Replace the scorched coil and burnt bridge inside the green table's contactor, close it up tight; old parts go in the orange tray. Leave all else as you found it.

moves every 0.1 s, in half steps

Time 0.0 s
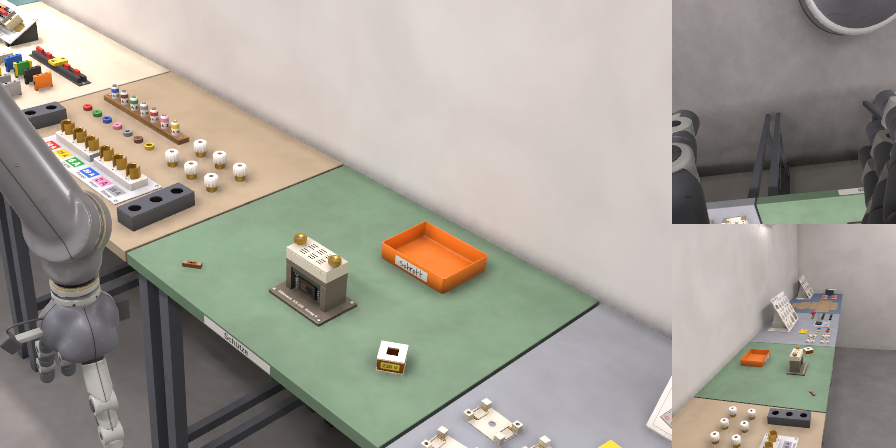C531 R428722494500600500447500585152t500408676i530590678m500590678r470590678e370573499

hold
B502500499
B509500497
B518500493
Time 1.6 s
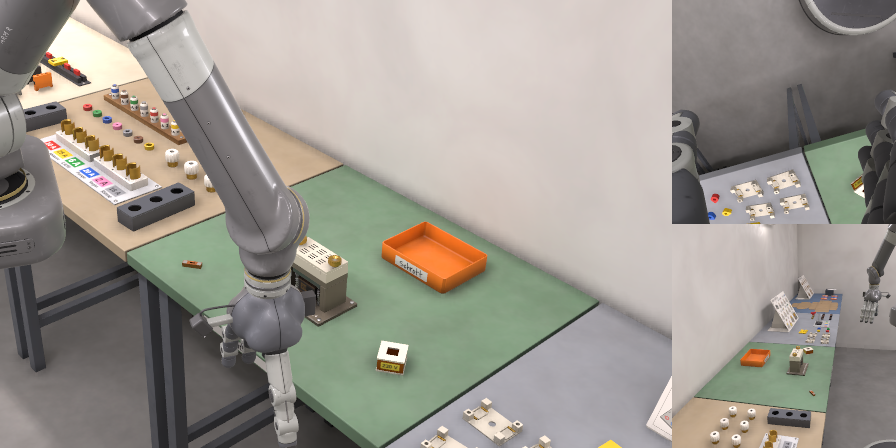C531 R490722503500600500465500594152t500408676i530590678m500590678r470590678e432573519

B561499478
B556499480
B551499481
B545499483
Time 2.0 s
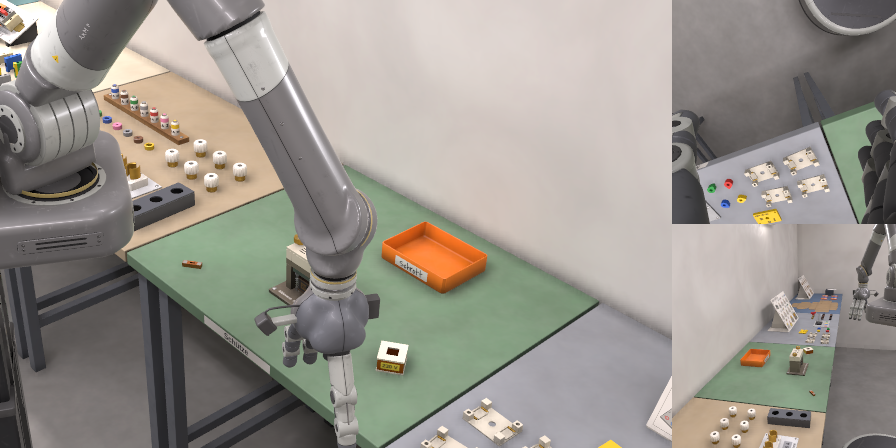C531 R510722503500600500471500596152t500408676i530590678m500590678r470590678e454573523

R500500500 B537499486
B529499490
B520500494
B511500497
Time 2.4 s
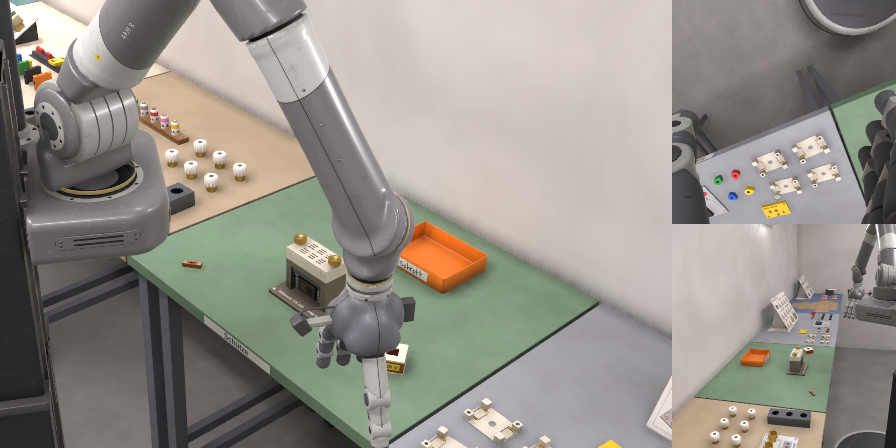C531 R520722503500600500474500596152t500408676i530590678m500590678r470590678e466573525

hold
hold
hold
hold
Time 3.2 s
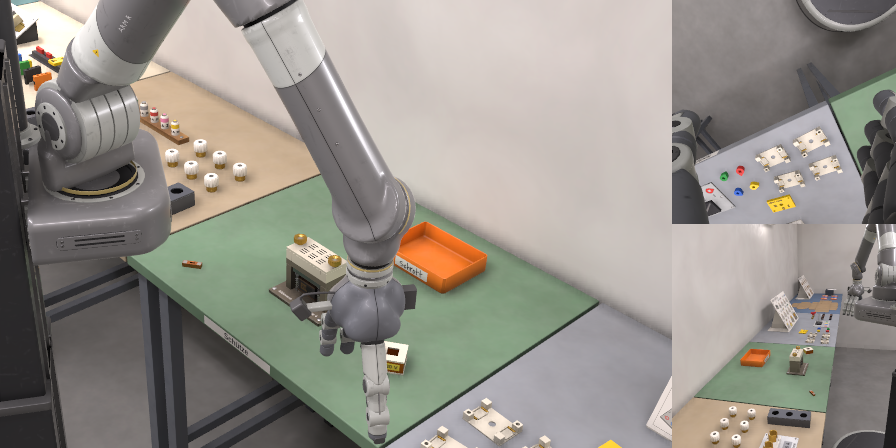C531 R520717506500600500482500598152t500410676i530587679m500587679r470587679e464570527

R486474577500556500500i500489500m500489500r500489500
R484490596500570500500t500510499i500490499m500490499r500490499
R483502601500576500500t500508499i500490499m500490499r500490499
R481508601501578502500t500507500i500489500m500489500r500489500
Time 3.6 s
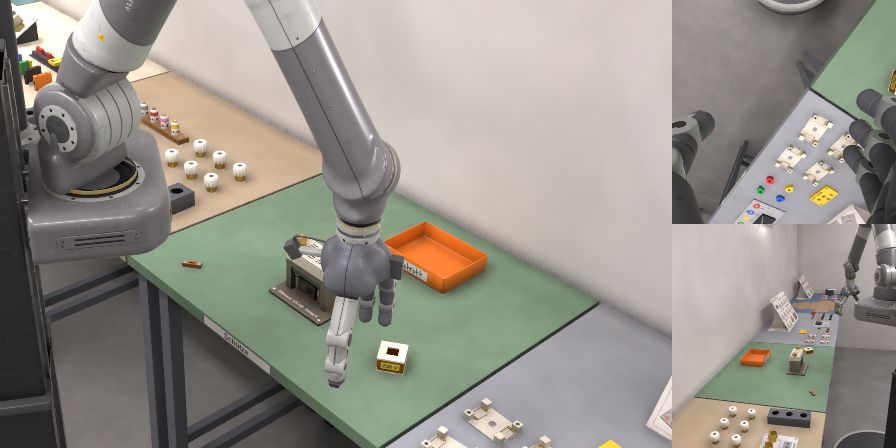C531 R516715527500600500536500593125t500423676i530572678m500572678r470572678e463565542

R479508602501578502500t500506500i500488500m500488500r500488500
R479508602500578500500t500507500i500488500m500488500r500488500
R482506603502578499500t500508500i500488500m500488500r500488500
R482508603502578499500t500508499i500488500m500488500r500488500
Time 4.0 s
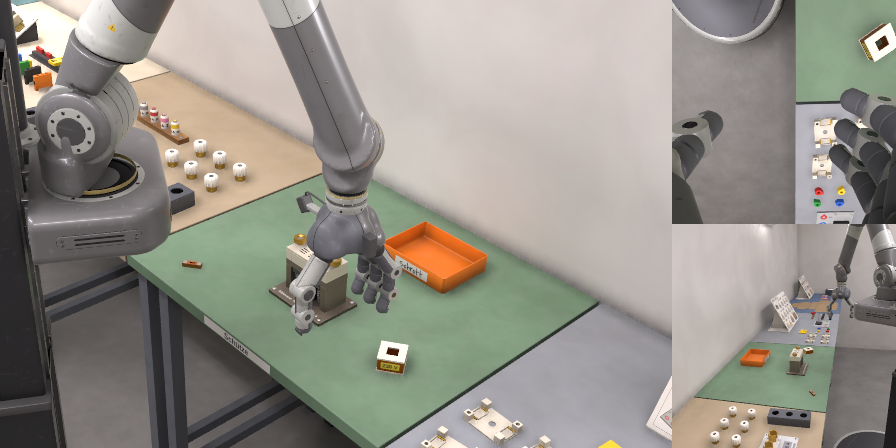C531 R512717550500600500583500557103t500431676i530557678m500557678r470557678e463562557

R481508601500578500500t500509499i500488500m500488500r500488500
R481506601500576500500t500510500i500488500m500488500r500488500
R481506599502576499500t500510500i500488500m500488500r500488500
R483506599502576499500t500511500i500488500m500488500r500488500
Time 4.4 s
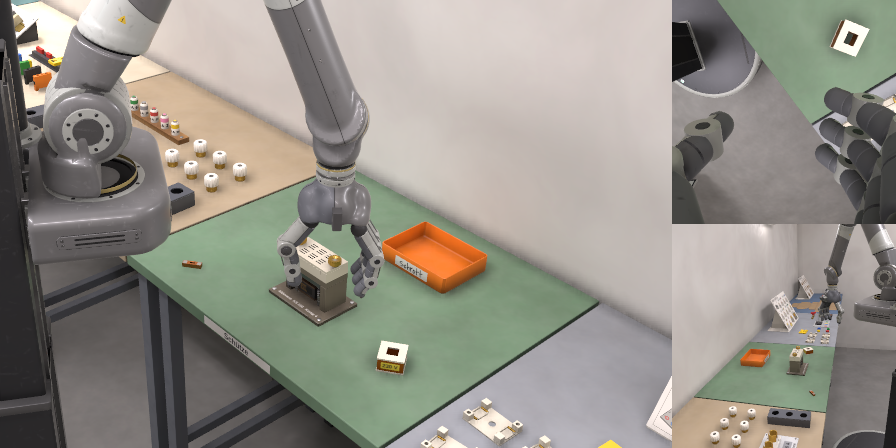C531 R508718572500600499600500500077t500442676i530542678m500542678r470542678e462562572

R483508599503574501500t500511500i500488500m500488500r500488500
R483508599503574501500t500511500i500489500m500489500r500489500
R483506599500576500500t500512500i500495500m500495500r500495500
R481506599500576500500t500512500i500496500m500496500r500496500
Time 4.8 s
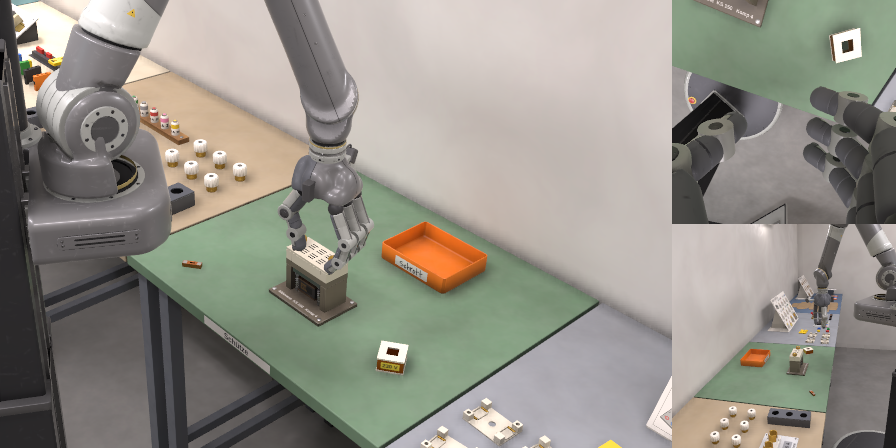C531 R504720594500600499584500445054t500455676i530532678m500532678r470532678e459563587

R481508601502576499500t500512500
R481508601502576499500t500512500
R481508601500578500500t500506498i500495499m500495499r500495499
R481506608500582500500t500501500i500499500m500499500r500499500
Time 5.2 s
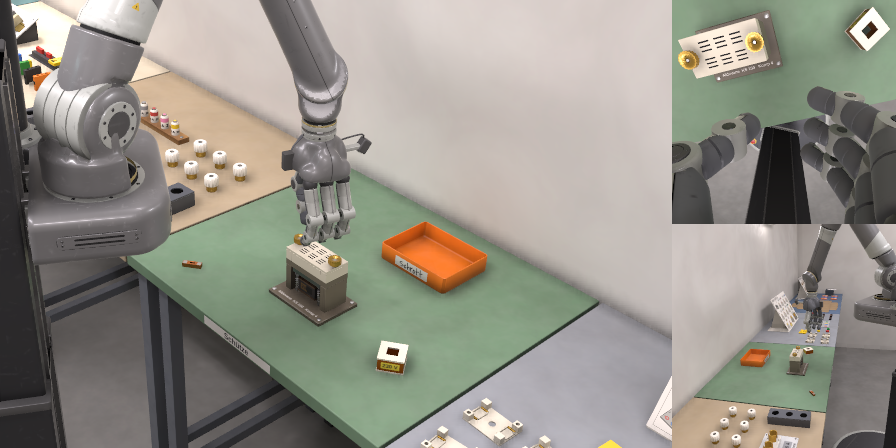C531 R501722617500600500538500407039t500466675i530528678m500528678r470528678e453567604

R479508613500584500500t500506499i500498500m500498500r500498500
R478508615500588500500t500518495i500493498m500493498r500493498
R478510617501590497500t500501500i500501500m500501500r500501500
R482526603501578497500t500497502r500503501
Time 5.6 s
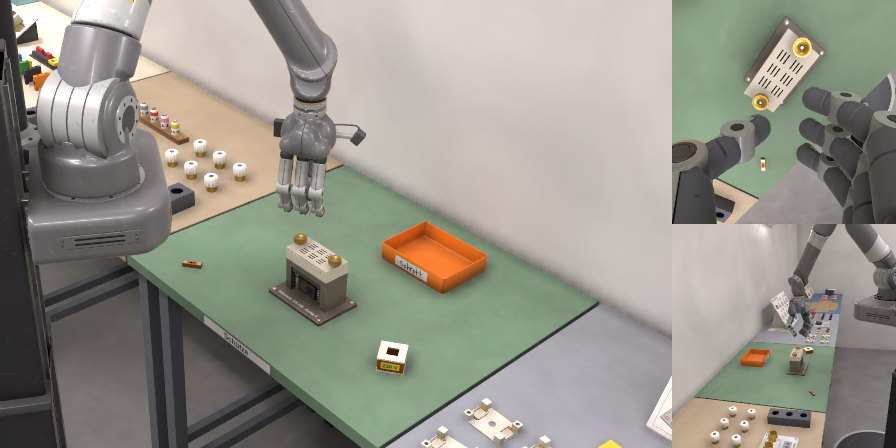C531 R496724643500600499472500404029t500473674i530526677m500526677r470526677e440575623

R484546579502560499500i500505501m500505501
R493554547502536499500
R499548515502514499500t500499500r500501500
R500530500
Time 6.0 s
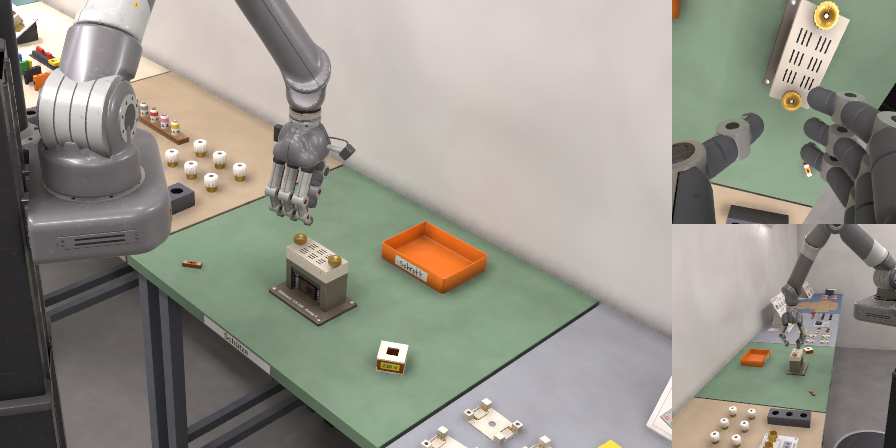C531 R494735652500600499450500413037t500469676i530529678m500529678r470529678e438586635

hold
R501500497500500500500
hold
Rt500501500i500499500m500499500r500499500
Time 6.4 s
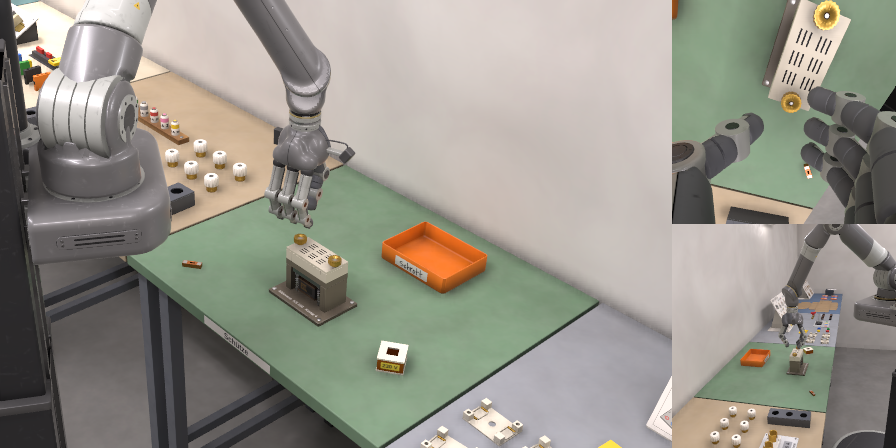C531 R494736652500600500450500413037t500469676i530529678m500529678r470529678e439586635

R501510496
R500524494
R499538492
R499548492
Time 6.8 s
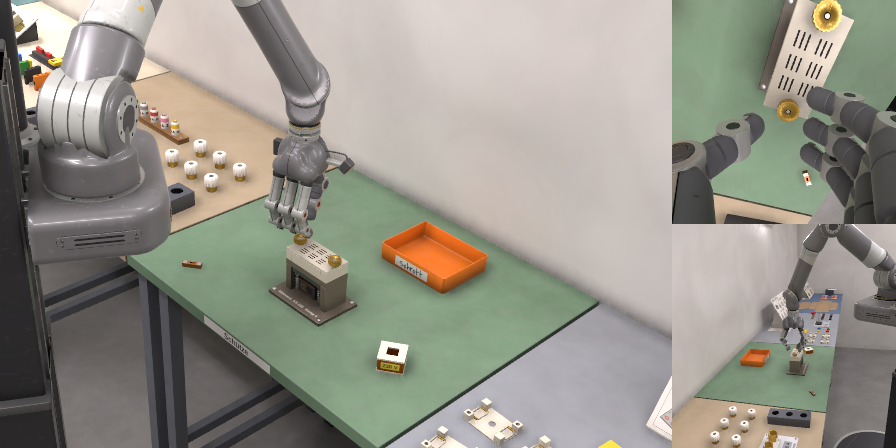C531 R494742650500600499450500413036t500469676i530528678m500528678r470528678e441589637

R500544494
R499536496t500502500i500498500m500498500r500497500
R499522498t500511500i500490500m500490500r500489500
R500510500t500511500i500489500m500489500r500489500
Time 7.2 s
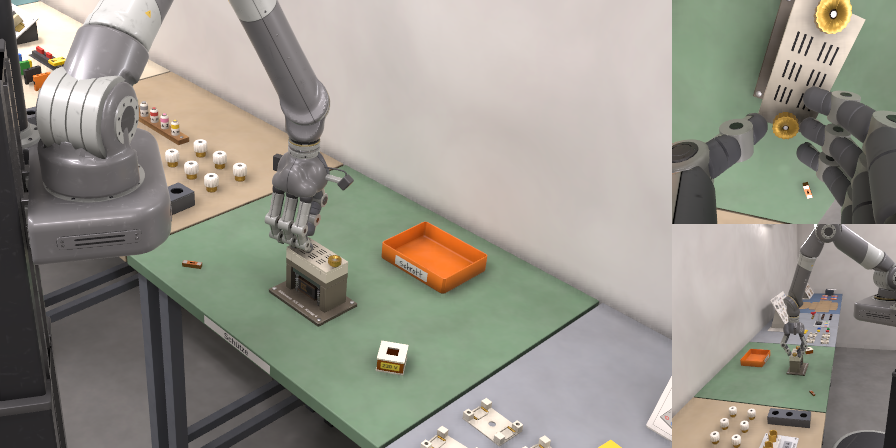C531 R494749649500600499450500413026t500475676i530523678m500524678r470522678e446594639

R500504500t500504499i500499500m500499500r500498499
Rt500506497i500499499m500497498r500499498
Rt500512494i500497498m500493497r500496497
Rt500514494i500494498m500491497r500494498
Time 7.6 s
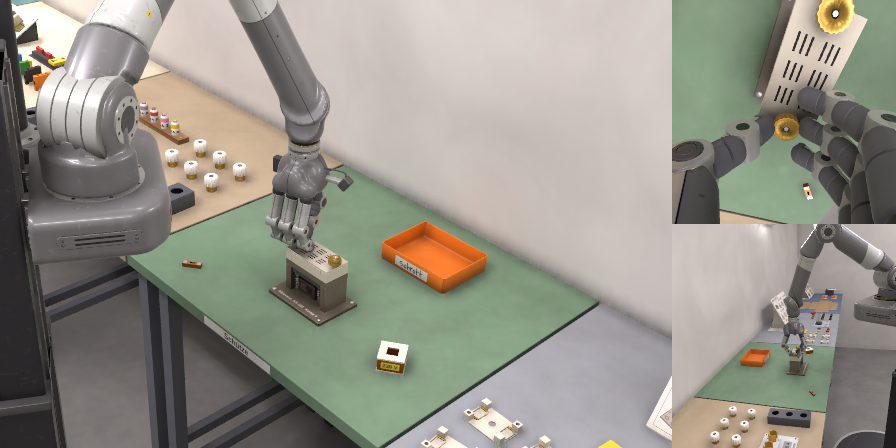C531 R494749650500600500450500413020t500480674i530519677m500524678r470518676e446594639

R499498498500496500500t500515495i500493498m500489497r500493499
R499498498500458500500t500513495m500488497r500495499
R497500499500412500500t500513495i500496499m500487496
R497498497501390502500t500514495m500486496r500497500
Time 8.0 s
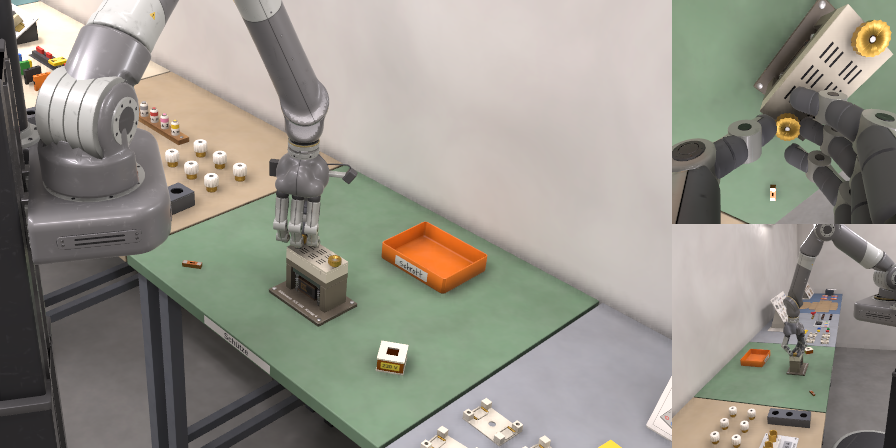C531 R494749650500600500492500400020t500481674i530513675m500524678r470512675e450593637

R499498496501384502500i500498500r500498500
R499498496500382500500m500486496
R500498494500382500500i500498500m500485496r500499500
R502498493500382500500t500515495r500499500
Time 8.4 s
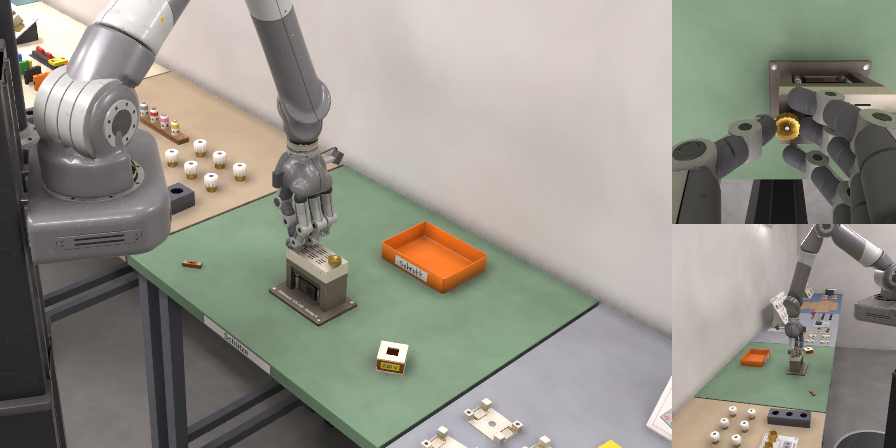C531 R494749650500600500573500432019t500481675i530511675m500524678r470510675e458590630

R503500495500382500500
R504500494500382500500t500515494
R504500494501382502500m500485495
R505500496501384502500
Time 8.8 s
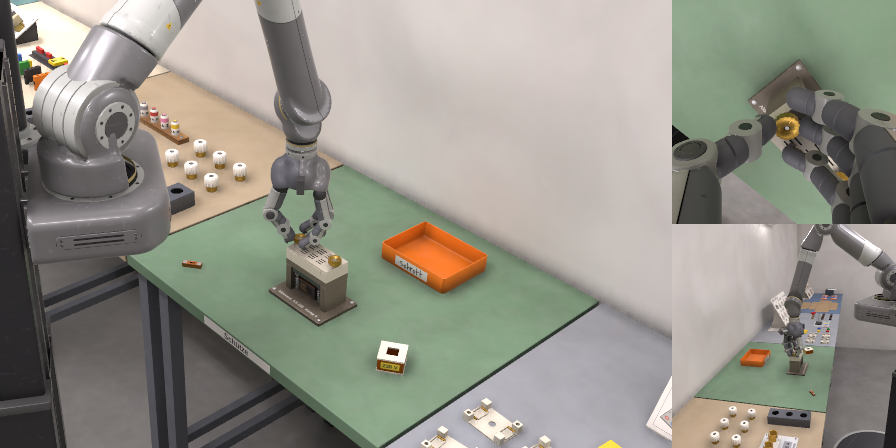C531 R493749649500600500599500514019t500481675i530510675m500523678r470510675e466589623

R507500496500382500500
R508500497502382499500
R508500497500382500500
R508500499500384500500
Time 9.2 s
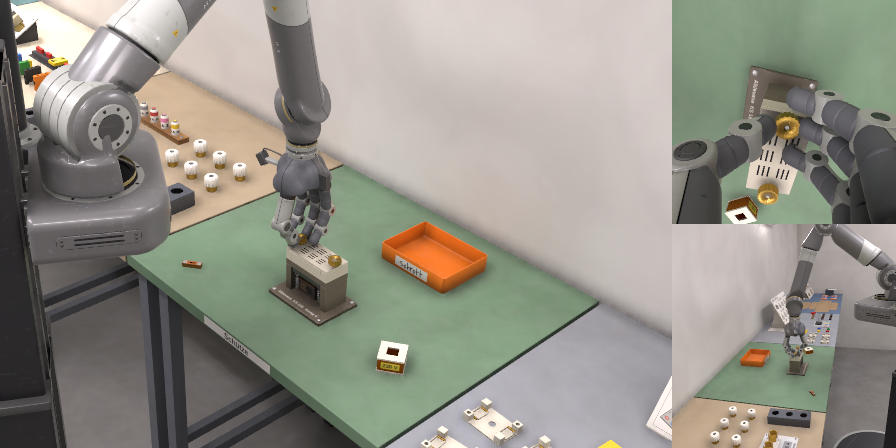C531 R493749649500600500550500586019t500481675i530510675m500524678r470510675e473589617

R507500502500384500500
R507500502500382500500
R507500502502382499500
R505500503502382499500t500516494i500499500m500483495r500498500
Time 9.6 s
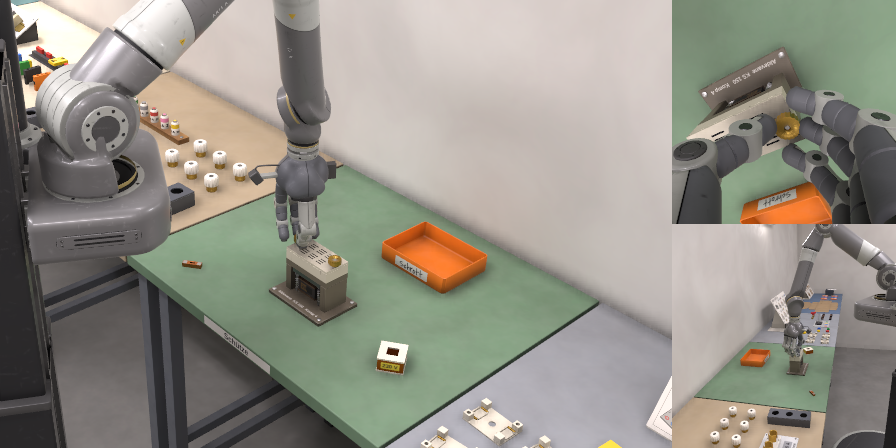C531 R494749648500600500464500593019t500481675i530510675m500524678r470510675e480590610

R506500504500382500500
R504500505500384500500
R502500506500386500500t500513495m500484495
R499500504500388500500t500506498m500492498
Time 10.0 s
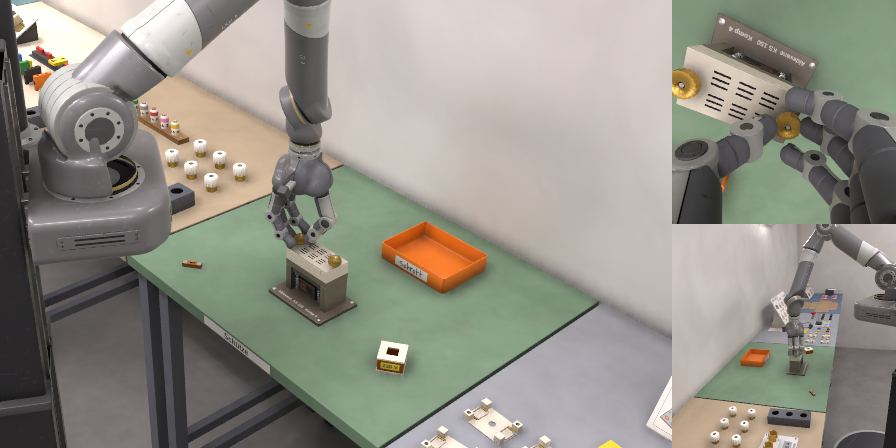C531 R495749649500600500405500532019t500482675i530510675m500524679r470508675e487592603

R499500504500392500500t500499500i500501500m500500499r500501500
R499500503500442500500t500498500i500502500m500502500r500503500
R498498501500528500500t500498499i500504500m500503500r500504500
R498498501500586500500t500497499i500505500m500504500r500505500
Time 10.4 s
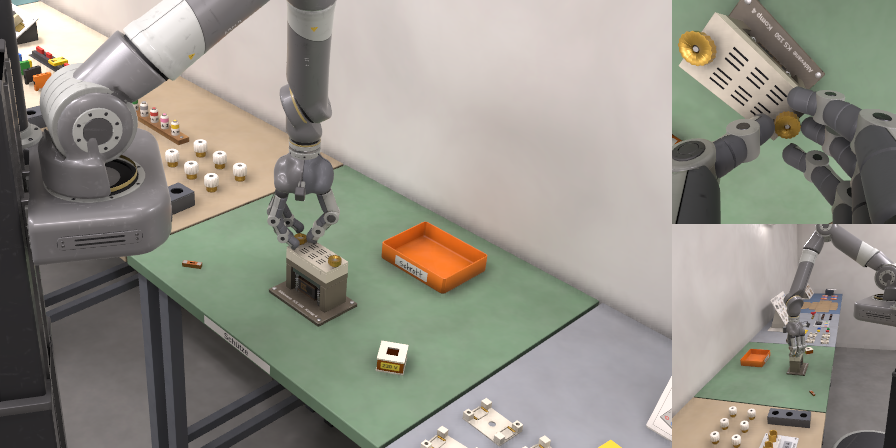C531 R494749649500600500402500519025t500478675i530512675m500527679r470511675e489593601

R498498501500606500500t500492500i500511502m500505500r500513502
R499498498500612500500t500491500i500512502m500501499r500513502
R499498498500614500500t500493501i500510502m500498499r500511502
R499498498500614500500t500497501i500506502
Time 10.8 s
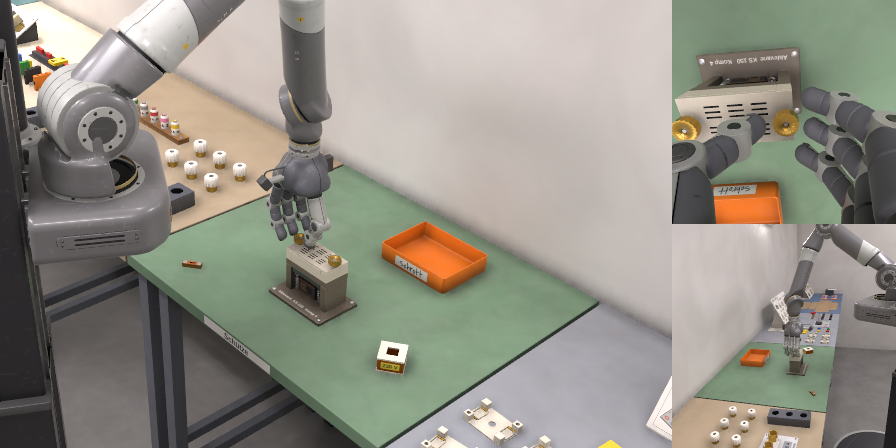C531 R494748649500600500451500587035t500470675i530524677m500528678r470524677e483590607

R499498498500616500500r500504501
R499498498500616500500t500501500i500502501
R498500501500614500500t500501500
R498500501500614500500
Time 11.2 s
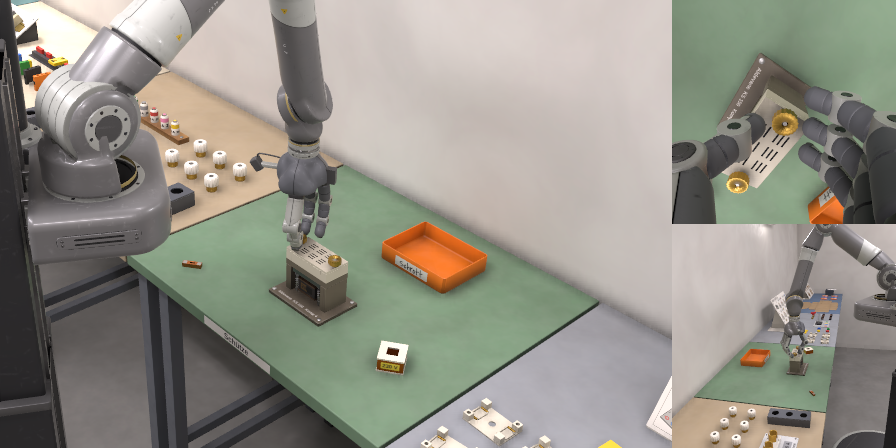C531 R494748649500600500537500593034t500470676i530527678m500528678r470527678e477588613

R498500501500614500500
R500500500500614500500
R500500500500616500500
R499500503500616500500
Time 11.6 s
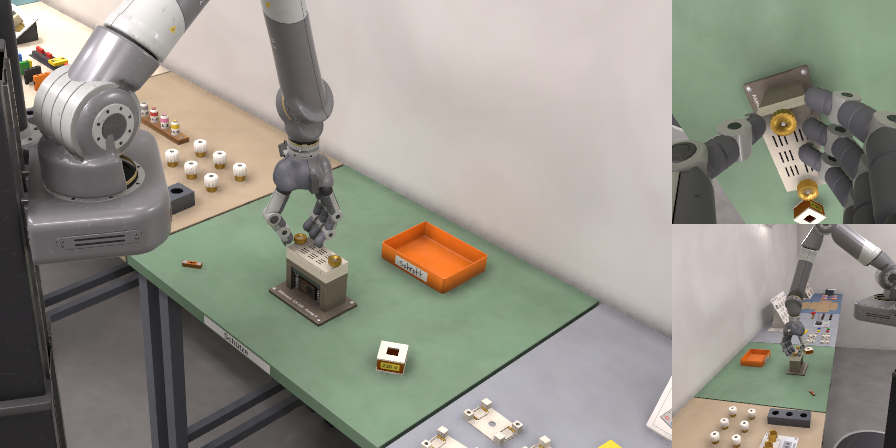C531 R494748649500600500596500528034t500471676i530527678m500528678r470527678e470588619

R498500501498614501500
R500500500498614501500
R501500502500614500500
R500500500499614498500
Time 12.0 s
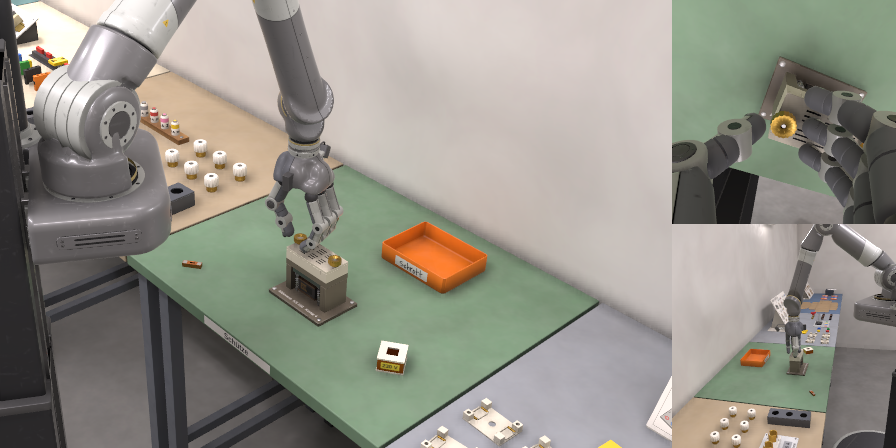C531 R494748649500600500582500443034t500471676i530527678m500528678r470527678e463588626

R500500500499616498500
R500500500500616500500t500501500i500499500
R500502500500614500500t500506498i500497499m500497499r500498499
R502502499500614500500t500505500i500495500m500495500r500496500
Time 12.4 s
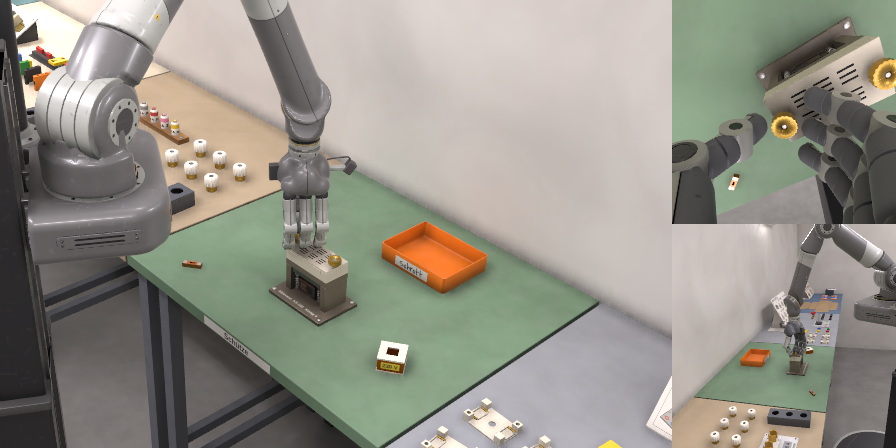C531 R494748649499600500507500400030t500473675i530525678m500526678r470526677e454591633

R500504500499614498500t500504500i500495500m500490500r500490500
R501504502499600498500t500503501i500496501r500491501
R500502500500556500500t500504500i500495500m500501500r500496500
Rt500504500i500495500r500498500
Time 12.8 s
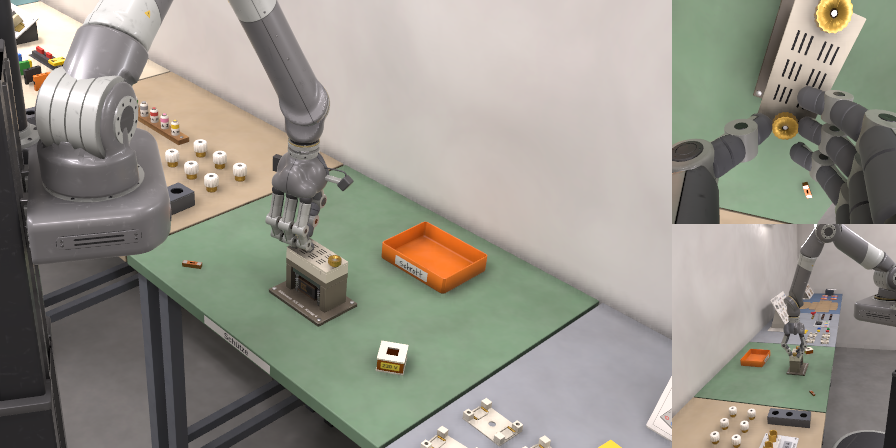C531 R494749649500600500450500413023t500477676i530519678m500524679r470518678e446594639

R502500499500500500500t500501500i500499500m500497499
R500500500t500507498i500497499m500492498r500496499
Rt500513494i500494497m500488497r500492497
R500500500500484500500t500516493i500493497m500488496r500492497
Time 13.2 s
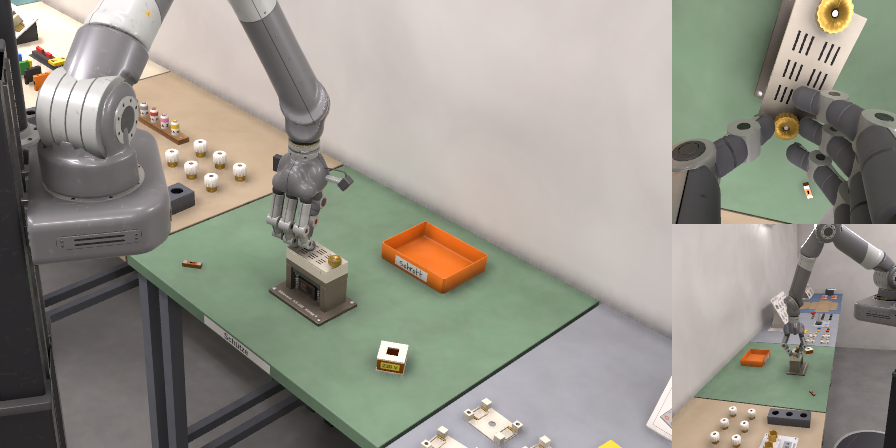C531 R494749650500600500452500412020t500480675i530514676m500523678r470512676e446594639

R499500498500440500500t500513495
R499498498500400500500t500510497i500499500m500488497r500499500
R499498496500386500500t500508497r500501501
R499500496500382500500t500508497i500501501m500489497
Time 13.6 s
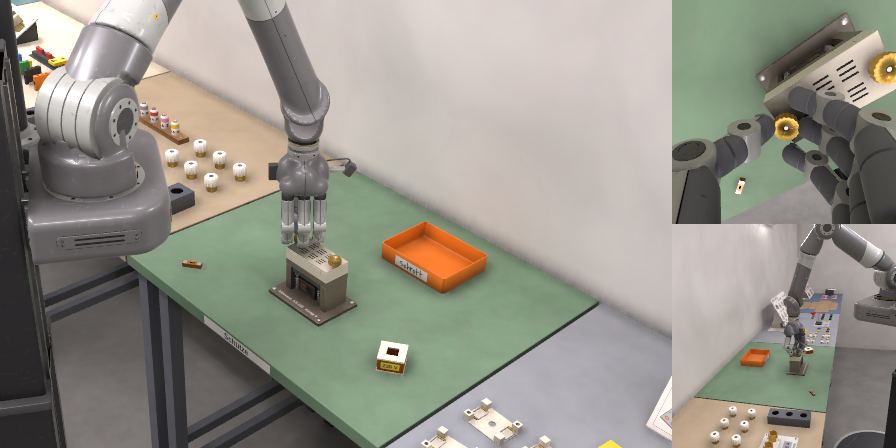C531 R494749650500600500523500403020t500479675i530512676m500523679r470510676e453591634

R499500496500382500500m500490497
R501500496500382500500t500508497r500501500
R501500496501382502500i500501500
R501500496501382502500
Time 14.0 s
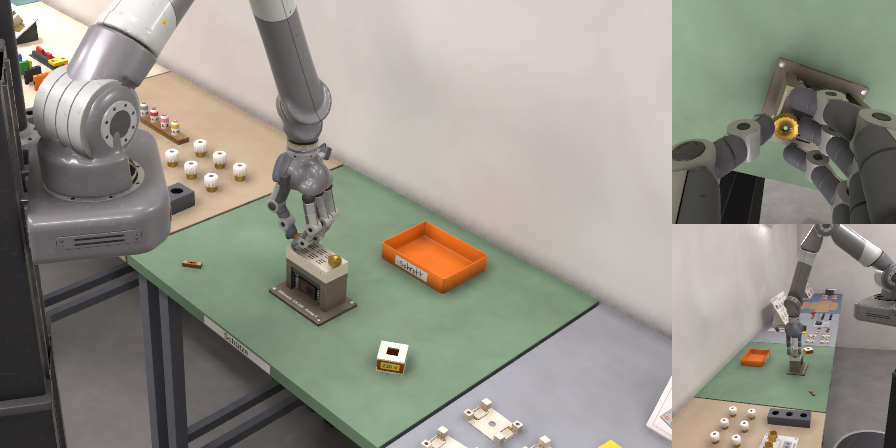C531 R494749650500600500591500458020t500479675i530513676m500523678r470511676e461589627

R503500495500384500500
R503500497500382500500
R503500497500382500500m500491498
R505500496500384500500
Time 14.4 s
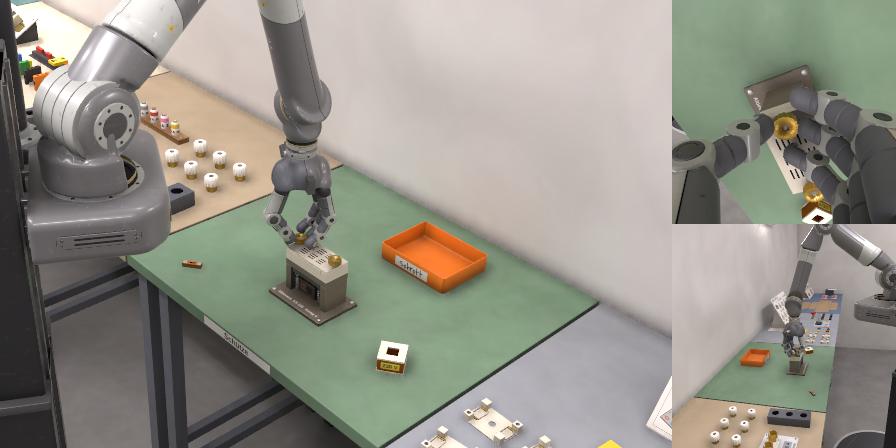C531 R493749649500600500590500544020t500479675i530513676m500522679r470511676e468588621

R505500496500384500500
R506500498500382500500
R506500498501382502500
R506500498501382502500
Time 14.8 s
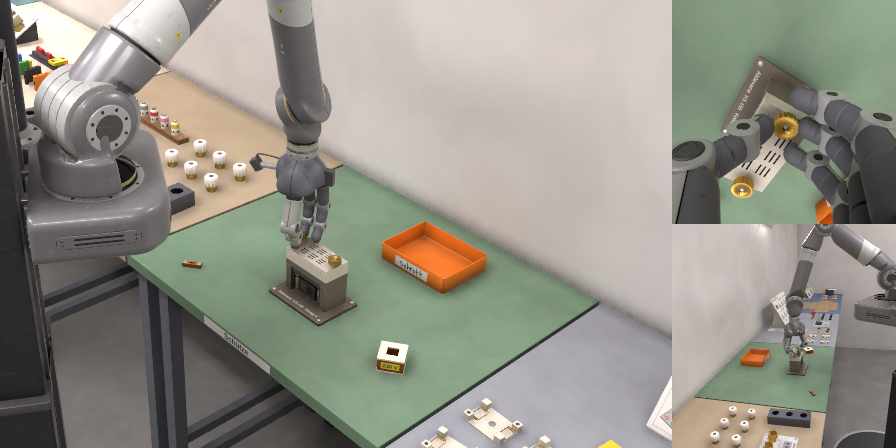C531 R494749649500600500521500598020t500479675i530514676m500523679r470511676e475589615

R506500500500384500500
R504500501500384500500
R504500501500382500500
R504500501500382500500
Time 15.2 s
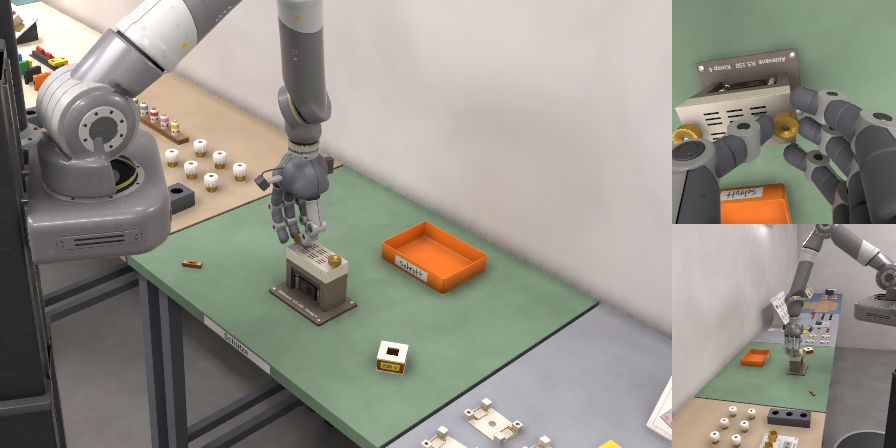C531 R494749649500600500437500578020t500479675i530514676m500523679r470511676e482590608

R503500503500386500500
R503500503500388500500t500505498m500493498
R503500501502390499500t500501499m500498499
R501500502502402499500t500499500i500501500m500501500r500501500e533518466
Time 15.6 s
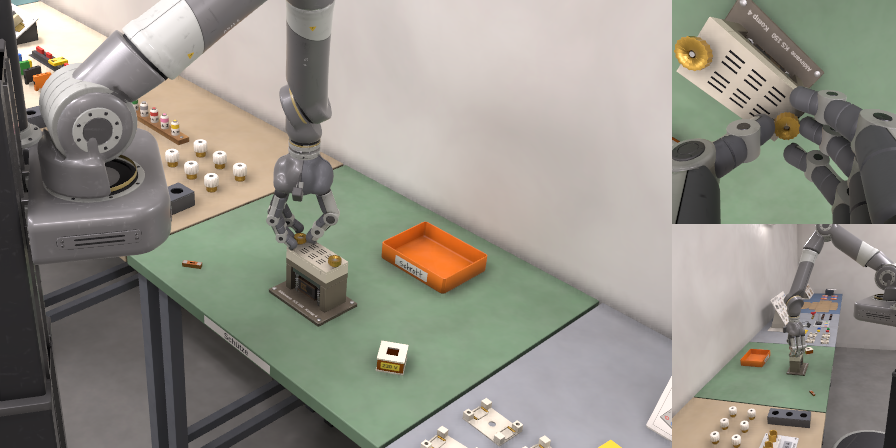C531 R494749649500600500400500504022t500479675i530514676m500524679r470511676e489593601

R501500502500476500500t500497500i500503500m500502500r500503500
R500498500500560500500t500497500i500504500m500503500r500504500
R498496501500600500500t500495500i500506500m500503499r500506500
R499496498500610500500t500495500i500509501m500503499r500511501
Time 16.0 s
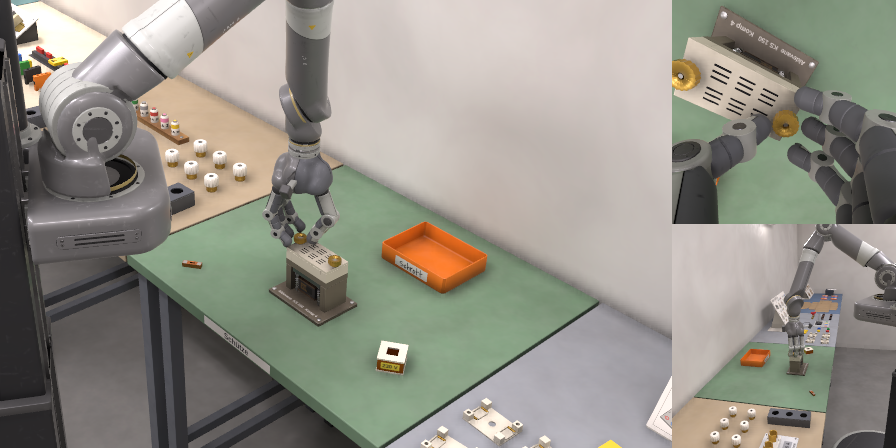C531 R494748649500600500411500546029t500475675i530519676m500527679r470516676e489593601

R501498497500612500500t500496501i500508502m500501500r500510502
R499498498500614500500t500497501i500506502r500508502
R498498501500616500500i500504501m500499500
R497500499498616501500
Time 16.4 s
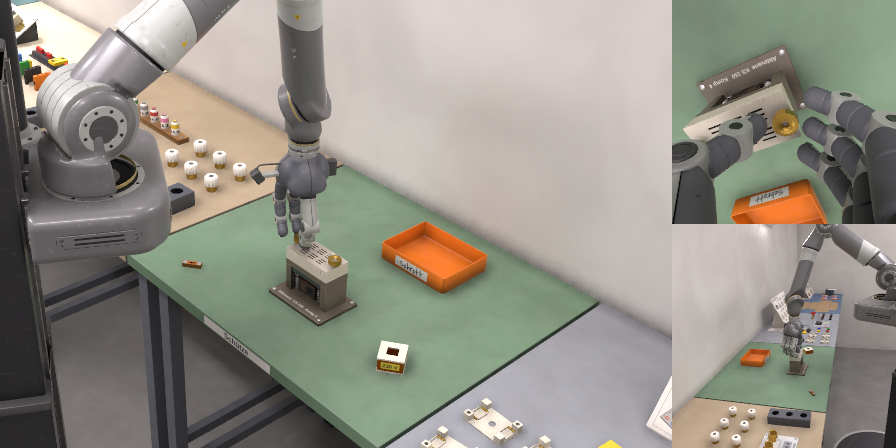C531 R494748649500600500480500598033t500472676i530526678m500528679r470526678e482590608

R499500498498616501500t500499500
R500500500500614500500r500501500
R498500501500614500500
R498500501500614500500
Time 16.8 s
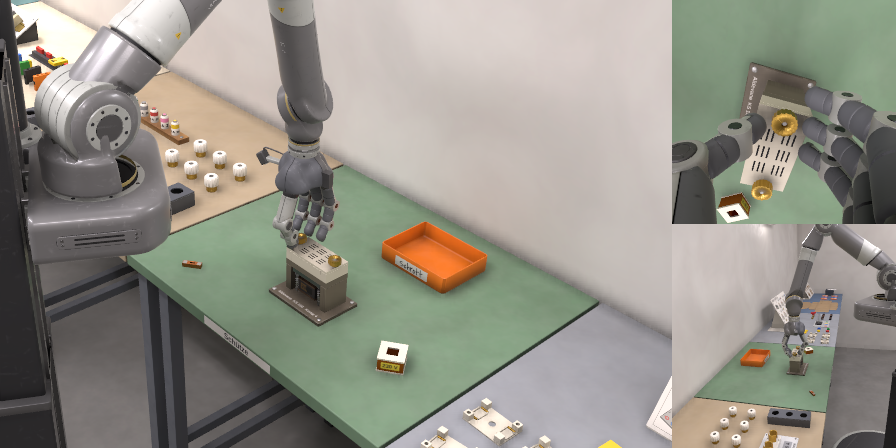C531 R494748649500600500564500577033t500471676i530527678m500528679r470527678e475588614

R500500500500614500500
R500500500500614500500
R498498501499616498500
R498498501499616498500
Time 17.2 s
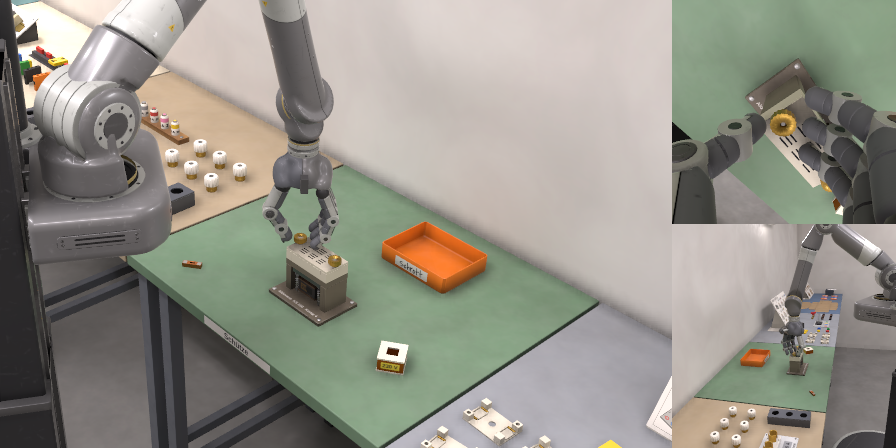C531 R494748649500600500600500497033t500471676i530527678m500528679r470527678e468588621

R499500503500614500500
R501500502500614500500
R502500499500614500500
R500500500500614500500t500501500i500499500m500498500r500499500
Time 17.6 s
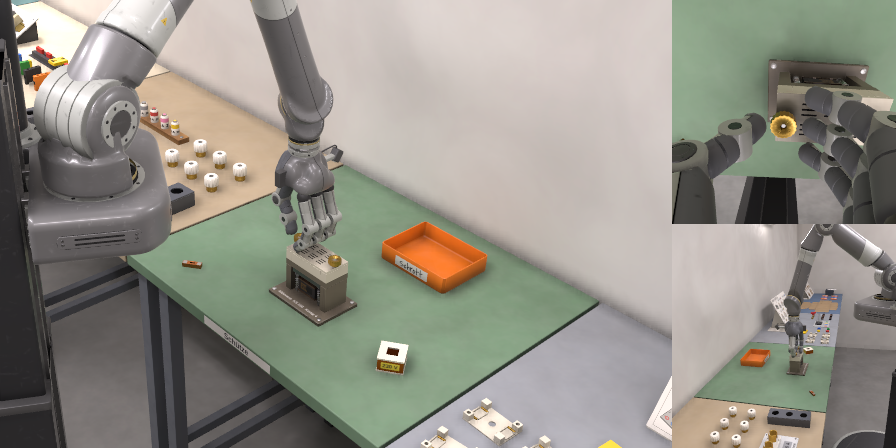C531 R494748649500600500561500420033t500471676i530527678m500528679r470527678e461588627

R500502500500614500500t500502499m500498499
R500502500500616500500t500506498i500497499m500496499r500497499
R500504500500616500500t500505500i500495500m500494500r500495500
R500504500499614498500i500495500
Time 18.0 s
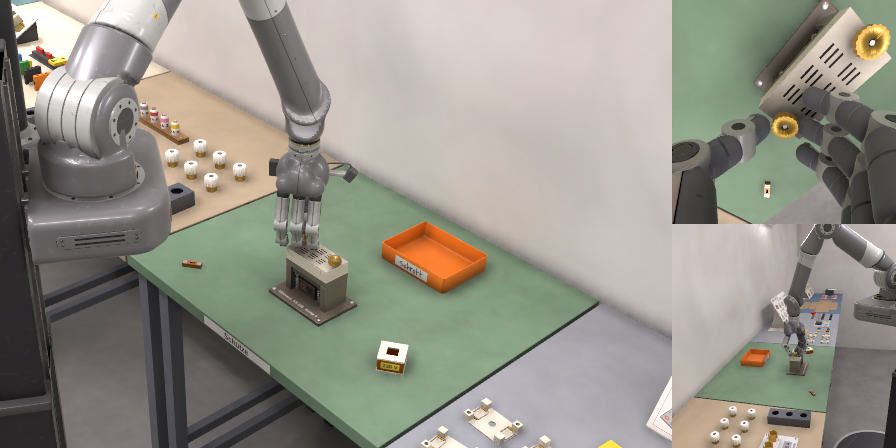C531 R494749649500600500475500403024t500475675i530523678m500523678r470523678e452591634

R502502499499584498500t500503501i500496500m500495500r500496500
R501500502500536500500t500504500i500495500m500500499r500495500
Rt500505500i500495500m500500499
Rt500501500i500500499m500496499r500501500
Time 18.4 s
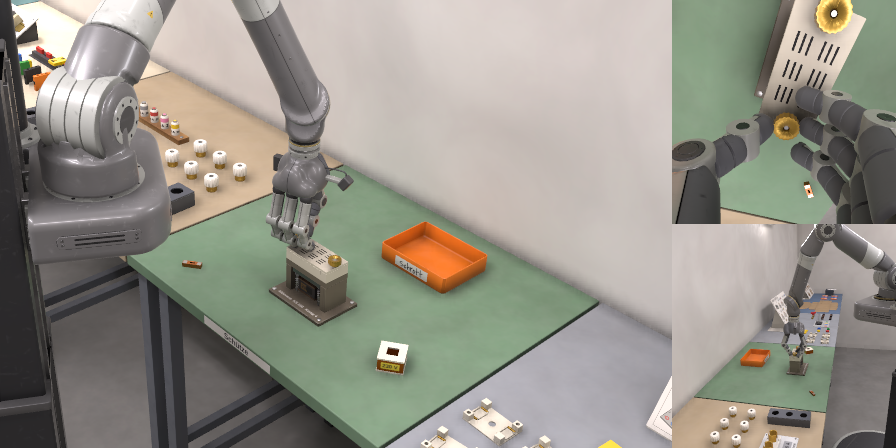C531 R494749650500600500450500413023t500479676i530518678m500525678r470518678e448593638

Rt500503498i500500499m500493498r500500499
R499500498500468500500t500507497i500498499m500491498r500498499
R499500498500420500500t500508497e535486473
R499500498500392500500m500491498r500497499
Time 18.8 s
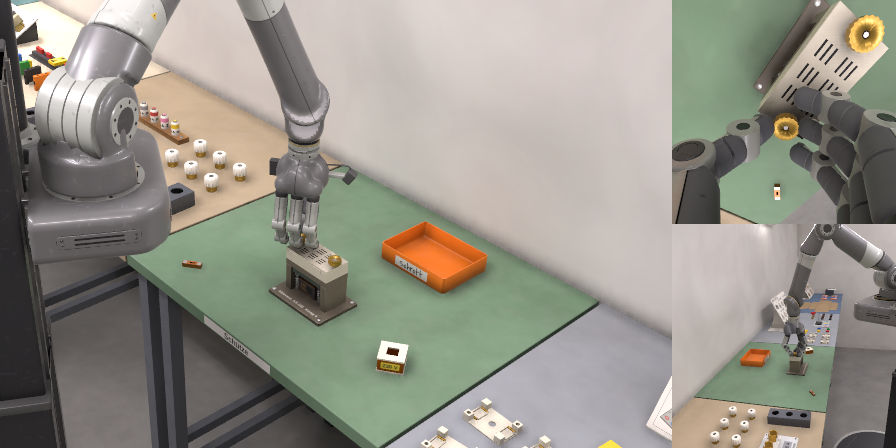C531 R494749650500600500488500401021t500479675i530517677m500523678r470517677e451592635

R499500498500384500500i500498500
R499500498500382500500
R499500498500382500500t500508497
R501500497500384500500
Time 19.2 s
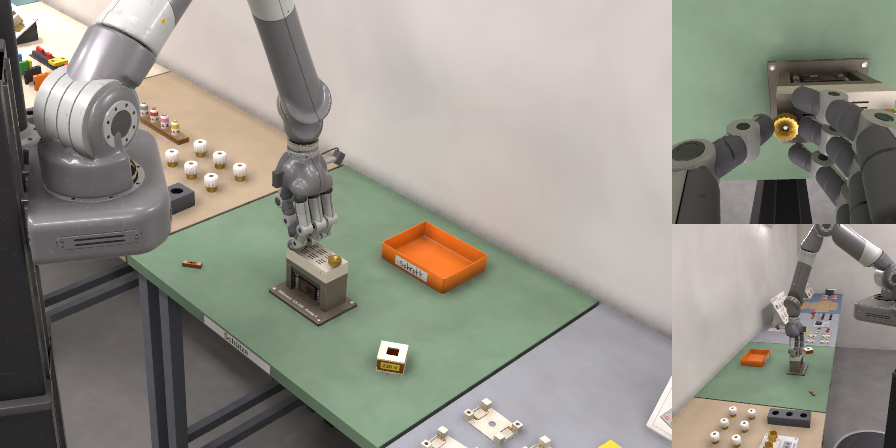C531 R494749650500600500571500429021t500479675i530515677m500523679r470516676e460589628

R501500496500386500500
R501500496500386500500
R503500497500384500500
R503500497501384502500
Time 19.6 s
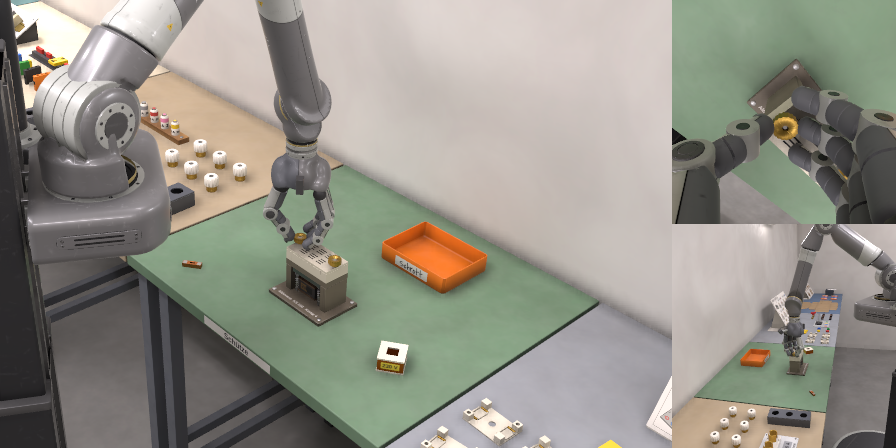C531 R493749649500600500599500511021t500479675i530515677m500522679r470516676e467588622

R503500497500384500500
R505500496500386500500
R503500497498386501500
R506502498500384500500
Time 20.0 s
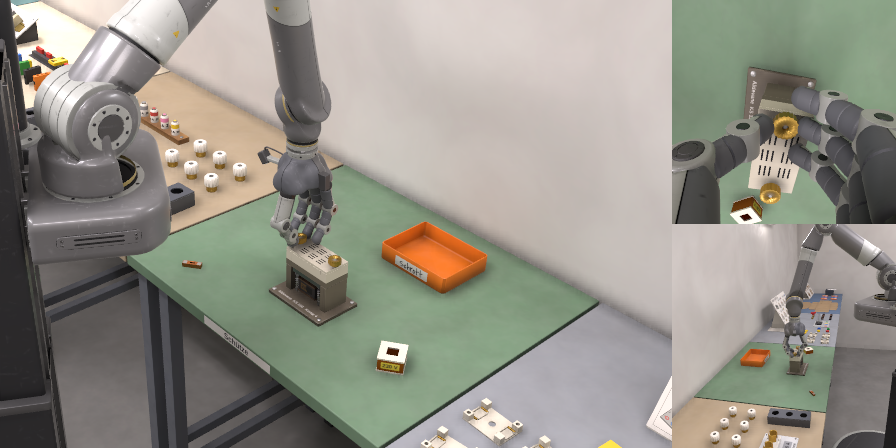C531 R493749649500600500554500584021t500479675i530515677m500522679r470516676e474588616

R506502498500384500500
R504500499500384500500
R504500501500386500500
R504500501500386500500
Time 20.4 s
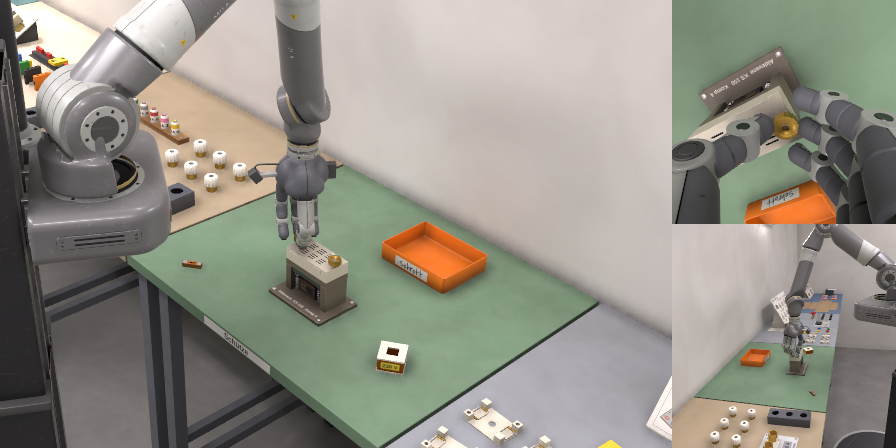C531 R494749649500600500468500595021t500479675i530515677m500523679r470516676e481590609

R504500501500384500500
R504502501500386500500
R503502501500388500500
R503500501500390500500t500504499m500495499e533518468
